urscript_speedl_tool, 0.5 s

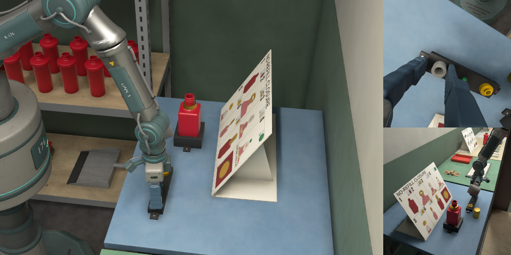R -100 1118 1044, 0 100 0, -3 0 100, 40. Base. Camera 1955, 0 64 77, 100 0 0

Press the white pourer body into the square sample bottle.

speedl(in_tool([-0.001, -0.005, 0.008, 0.00, 0.00, 0.00]), a=5)
rq_move(158)
set_base([0.000, 0.000, 0.000])
